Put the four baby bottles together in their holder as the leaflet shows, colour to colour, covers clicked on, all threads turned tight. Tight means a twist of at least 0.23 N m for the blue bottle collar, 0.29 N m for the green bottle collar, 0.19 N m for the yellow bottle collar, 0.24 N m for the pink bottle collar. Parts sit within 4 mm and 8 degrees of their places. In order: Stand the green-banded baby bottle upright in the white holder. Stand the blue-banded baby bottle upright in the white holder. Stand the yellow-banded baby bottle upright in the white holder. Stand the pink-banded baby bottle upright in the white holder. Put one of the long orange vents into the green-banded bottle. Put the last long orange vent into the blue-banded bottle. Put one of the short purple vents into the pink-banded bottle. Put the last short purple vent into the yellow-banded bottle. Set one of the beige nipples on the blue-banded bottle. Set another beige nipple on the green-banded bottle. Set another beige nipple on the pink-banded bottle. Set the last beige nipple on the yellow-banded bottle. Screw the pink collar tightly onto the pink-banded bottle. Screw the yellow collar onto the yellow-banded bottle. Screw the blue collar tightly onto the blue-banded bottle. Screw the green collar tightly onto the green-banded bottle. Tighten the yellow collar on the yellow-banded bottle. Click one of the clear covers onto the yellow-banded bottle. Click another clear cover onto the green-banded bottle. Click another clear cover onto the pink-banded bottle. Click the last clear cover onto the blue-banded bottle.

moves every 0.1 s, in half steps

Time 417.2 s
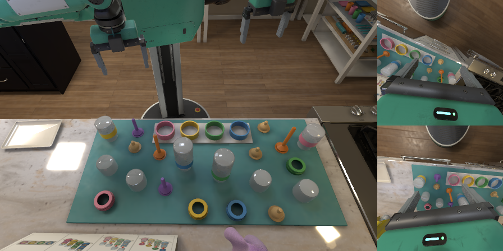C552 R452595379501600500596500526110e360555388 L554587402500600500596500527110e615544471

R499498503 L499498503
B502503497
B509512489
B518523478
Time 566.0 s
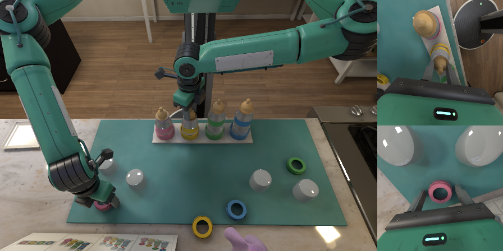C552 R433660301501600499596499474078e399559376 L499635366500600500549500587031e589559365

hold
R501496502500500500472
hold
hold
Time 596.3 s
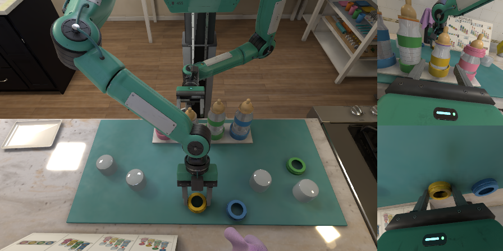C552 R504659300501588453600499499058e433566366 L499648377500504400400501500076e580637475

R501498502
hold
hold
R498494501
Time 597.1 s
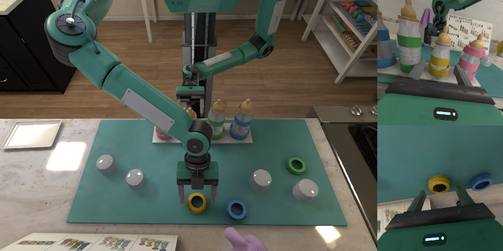C552 R505653300501590457600498499079e432563366 L499648378500504400400501500076e580637475

R500480500524500500500
R500490500532500500500
R501496502533500499500
R499496503533500499500
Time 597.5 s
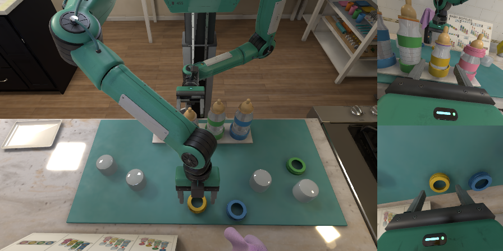C552 R504651299501597475600499499079e436562365 L499648377500504400400501500076e580637475

R501496504531500499500
R499494503528500498500
R502496503522500500500
R501496502514500500500
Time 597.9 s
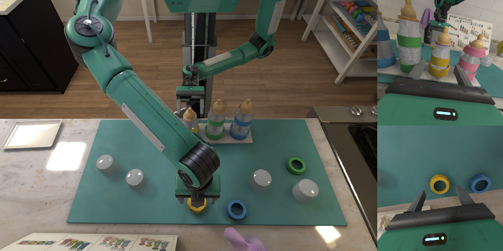C552 R505651300501600497600499499079e443564365 L499648377500504400400501500076e580637475

R501498504507500500500
hold
R499498503
hold
hold
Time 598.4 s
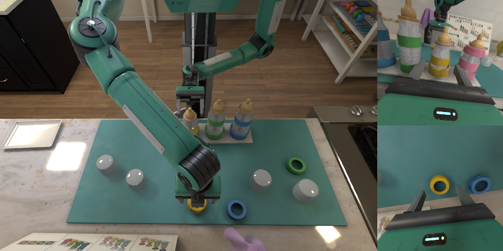C552 R505651300501600499600499499079e444565365 L499648378500504400400501500076e580637475

R499512503 L501498487
R499528506 L500496471
R501534504 L499496460498500501500
R499530503500498500500 L499498455
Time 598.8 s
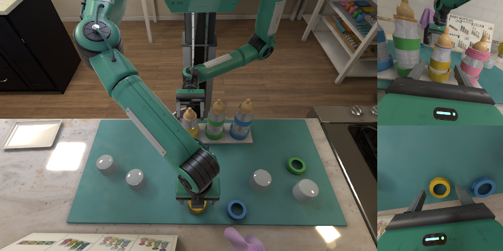C552 R505656300501600499600499499079e446568366 L499648372500503400400501500076e579637472

R499524503 L499498460
R499516503500500500472 L499498469
L499498477
L500498486
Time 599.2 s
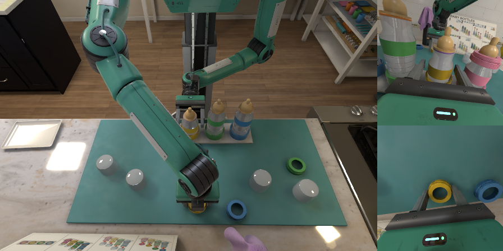C552 R505660300501600500600499500058e448570367 L499648364500503400400501500076e577638467

R499498503 L500498493
hold
hold
R499498503500500500490 L499498503500502500474
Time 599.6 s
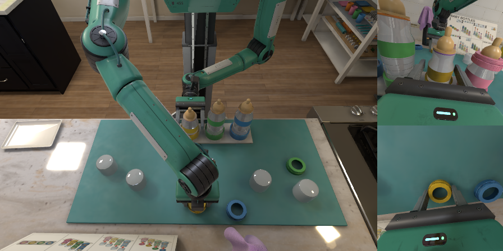C552 R505660300501600500600499500058e448570367 L499648363500503400400501500076e577638466

hold
hold
hold
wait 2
R499494503
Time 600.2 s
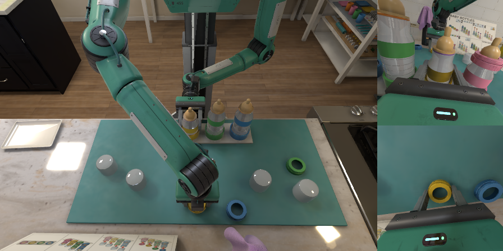C552 R504660300501600500600499500058e448570367 L499648363500503400400501500058e577638466

R501478504
R499458510500496500500
R498444530500484500500
R495440549500474500500
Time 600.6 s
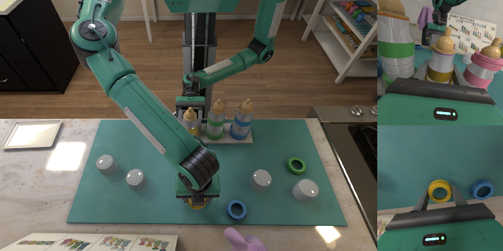C552 R504654301501600499600499503058e442565365 L499648363500503400400501500058e577638466

R495446564500468500500
R495452568502464499500
R496454570503462501500e452462501
R496456570501462502500
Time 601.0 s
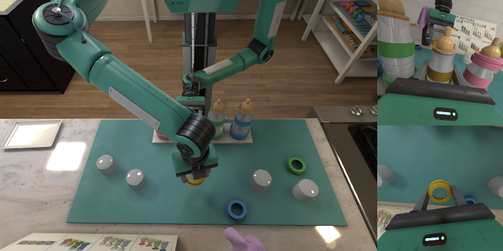C552 R503642316501600499595499530058e428557365 L499648363500503400400501500058e577638466

R497456572500462500500
R496456570502462499500
R496454570503462501500
R496456570503462501500
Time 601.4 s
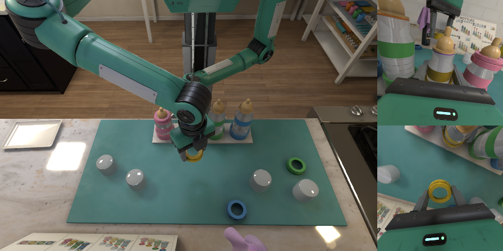C552 R501633331501600499583500556058e419549366 L499648363500503400400501500058e577638466

R496456570501464502500
R496456570500464500500
R496454570500462500500
R496456570503462501500
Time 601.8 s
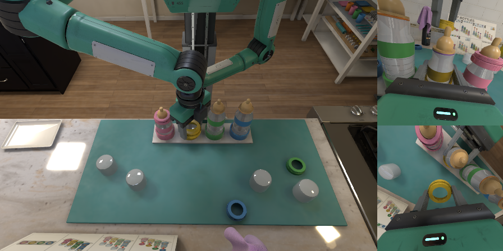C552 R500624346501600499564500577058e412543368 L499648363500503400400501500058e577638466

R496460570503462501500
R497466567500464500500
R499480563500466500500
R498496554500472500500e494490502
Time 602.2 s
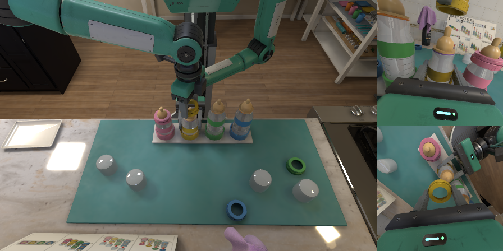C552 R499617360501600499541500591058e409539369 L499648363500503400400501500058e577638466

R498516537500480500500
R500528522500490500500
R502520511503496501500
R501506504
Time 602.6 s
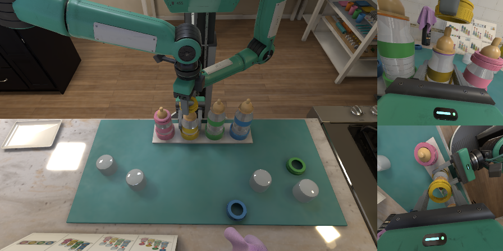C552 R498621365501600500532500595058e409540369 L499648363500503400400501500058e577638466

hold
hold
hold
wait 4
R505518504498500501500
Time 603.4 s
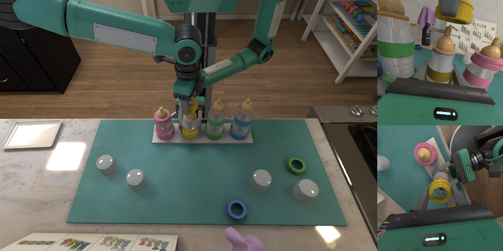C552 R498621365501600500532499595058e409540369 L499648363500503400400501500058e577638466

R506538506
R505550504
R504552502
R502540503
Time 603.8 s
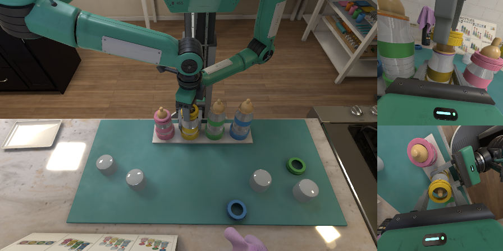C552 R499631365500600500532500595058e411546368 L499648363500503400400501500058e577638466

R501528504
R501520502
R501516502498502501500
R502508503500516500500
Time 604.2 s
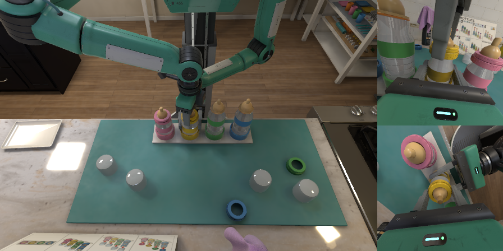C552 R499636366500600499532501595058e412549368 L499648363500503400400501500058e577638466

R501508502500534500500 L501498502
R501508502500564500500
R501508502500592500500
R502508503500604500500
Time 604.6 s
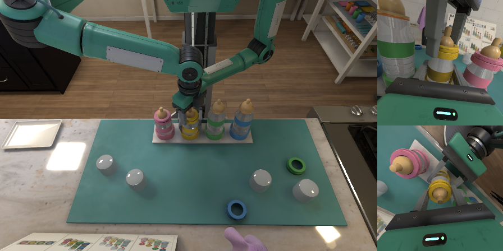C552 R499636365500600500570500571058e411552369 L499648363500503400400500500058e577638466

R502508503500604500500
R502508503500606500500e494524506
R502508503500606500500
R502508503500604500500
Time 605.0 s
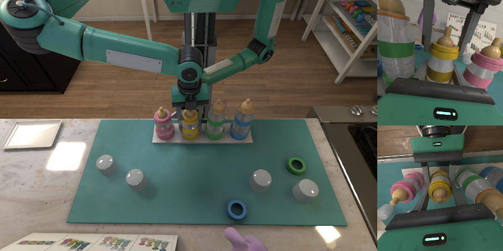C552 R499636365500600500600500502058e409557370 L499648363500503400400500500058e577638466

R502506503499606498500
R502506503499606498500
R505506504500604500500
R505506504500604500500
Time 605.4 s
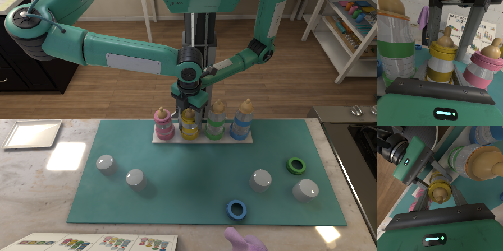C552 R499636365500600499572500430058e408563373 L499648363500503400400500500058e577638466

R505506504499604498500
R505506504499606498500
R504506502500606500500
R504506502499606498500
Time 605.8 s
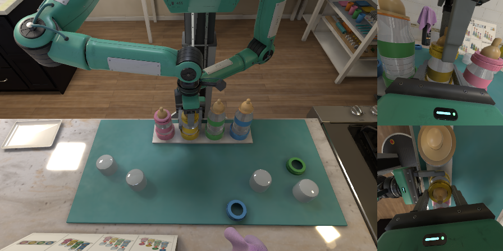C552 R498636366500600500502500400058e407570375 L499648363500503400400500500058e577638466

R504506502499606498500e501528512
R506504501499606498500
R506504501500604500500
R506504501499604498500
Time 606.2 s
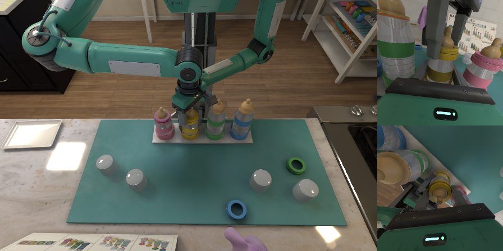C552 R499637366500600500431500428058e407576378 L499648363500503400400500500058e577638466

R506504501499606498500
R506504501499606498500
R506504501499606498500
R504504502499604498500
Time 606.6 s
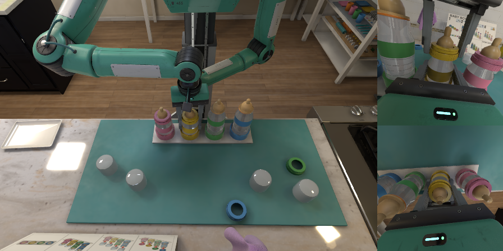C552 R499637366500600500400500498058e407584382 L499648363500503400400500500058e577638466

R504504502499604498500
R503502501500606500500
R503502501500606500500
R504502502500606500500e511534519
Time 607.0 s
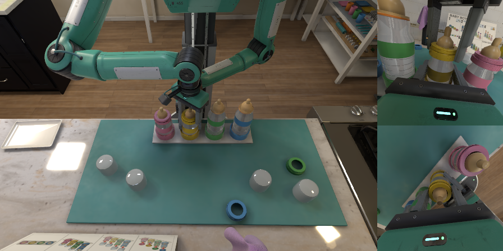C552 R499637366500600500427500568058e409592386 L499648363500503400400500500058e577638466

R504502502497600499500
R504502502500562500500
hold
hold
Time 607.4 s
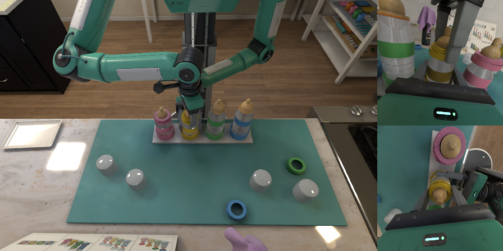C552 R499637366500600500466500594058e410597389 L499648363500503400400500500058e577638466

hold
R502502503500500500516
hold
hold
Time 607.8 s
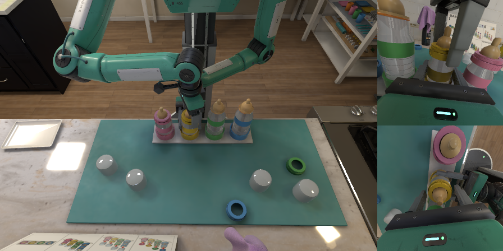C552 R499637366500600500466500594074e410597389 L499648363500503400400501500058e577638466

R501498502
R501498502499492498500
R501498502500478500500
R499498503500452500500
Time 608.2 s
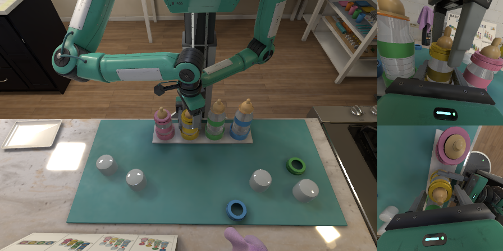C552 R499637366500600500455500589074e410596388 L499648363500503400400501500058e577638466

R501498502500424500500
R500498500500404500500
R501498502500398500500
R501498502500398500500
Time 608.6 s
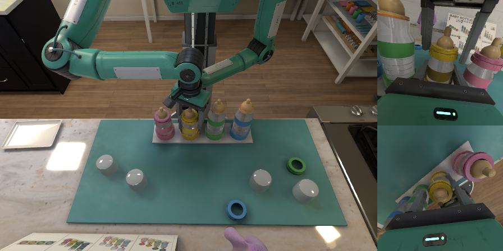C552 R499637366500600499408500539074e408589384 L499648363500503400400501500058e577638466

R501498502500400500500
R501498502500398500500
R499498503502400499500
R499498503502400499500
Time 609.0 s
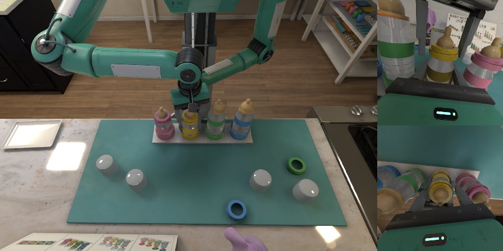C552 R499637366500600500407500464074e407582380 L499648363500503400400501500058e577638466

R501498502500400500500
R501498502500400500500
R501498502500398500500
R501498502500398500500
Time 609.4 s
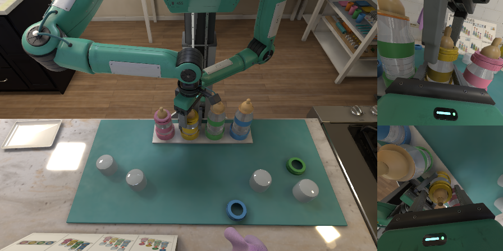C552 R499637365500600499458499409074e407575377 L499648363500503400400501500058e577638466

R501498502500400500500
R501498502500400500500
R502498503500398500500e504464485
R502498503500398500500
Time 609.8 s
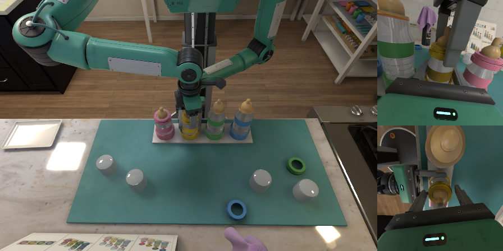C552 R499637366500600499532499405074e407568374 L499648363500503400400501500058e577638466

R501498502501398502500
R499498503501398502500
R501498502502400499500
R501498502502400499500
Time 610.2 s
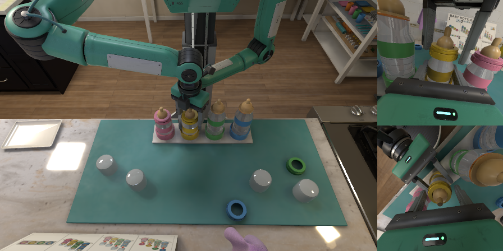C552 R499637366500600500589499454074e408562372 L499648363500503400400501500058e577638466

R501498502500398500500
R501498502500398500500
R501498502500400500500
R501498502500398500500
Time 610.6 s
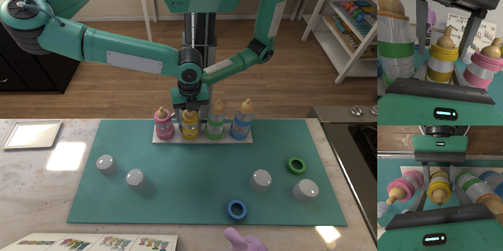C552 R499637365501600499596500528074e410557370 L499648363500503400400501500058e577638466

R499498503501398502500
R499498503501422502500
R502498503500464500500
hold
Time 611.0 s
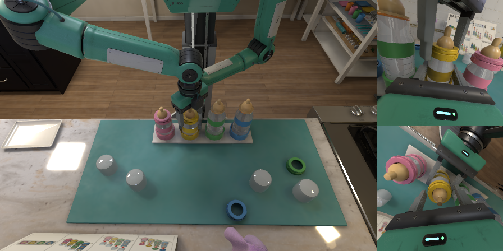C552 R499637366500600500574500567074e411553369 L499648363500503400400501500058e577638466

R501498502
R501498502500500500481
hold
hold
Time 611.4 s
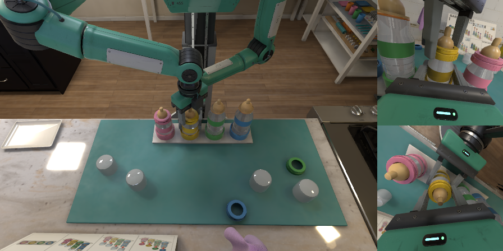C552 R499637365500600500574500567058e411553369 L499648363500503400400500500058e577638466

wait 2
R502500503500500500495
R502500503500502500500
R502502503500516500500
R502504503500534500500
R502504503500564500500
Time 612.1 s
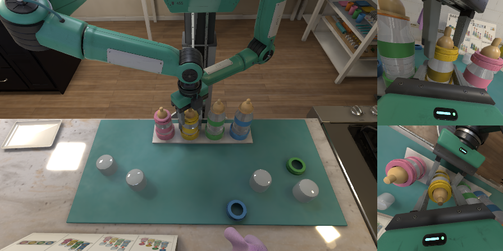C552 R499637365500600499581500558058e411554369 L499648363500503400400500500058e577638466

R502504503500590500500e496520505
R502504503500600500500
R502502503500602500500
R502502503500602500500
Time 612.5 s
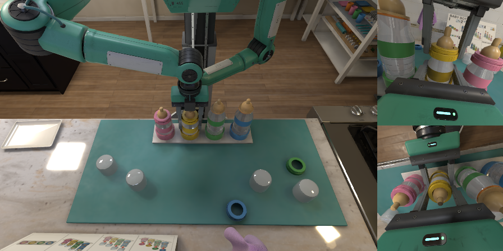C552 R499637365500600499600500492058e409558371 L499648363500503400400500500058e577638466

R502502503499604498500
R502502503499604498500
R504502502500604500500
R504502502500604500500
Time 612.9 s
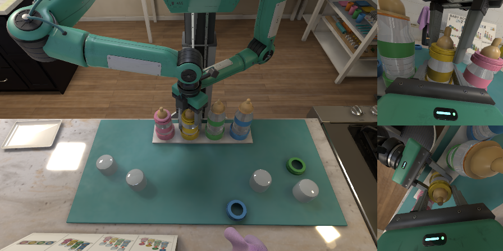C552 R499637365500600499566500425058e408565373 L499648363500503400400500500058e577638466

R504502502499602498500
R504502502499602498500e498528511
R504502502500604500500
R504500502500604500500
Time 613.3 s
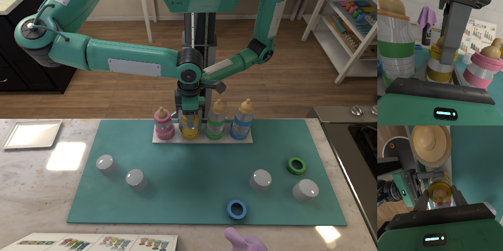C552 R499638366500600500496500400058e407570375 L499648363500503400400500500058e577638466

R504500502499602498500
R504500502499602498500
R504500502499602498500
R504500502500604500500
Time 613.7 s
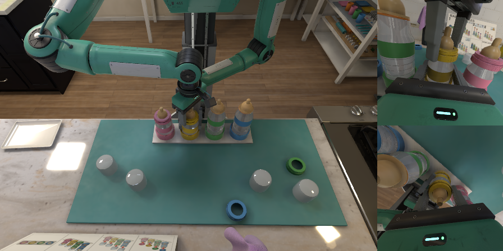C552 R499638366500600499428500431058e407578378 L499648363500503400400500500058e577638466

R504500502500604500500
R504500502499604498500e503530515
R504500502499604498500
R504498502499604498500 L501498502499498498500
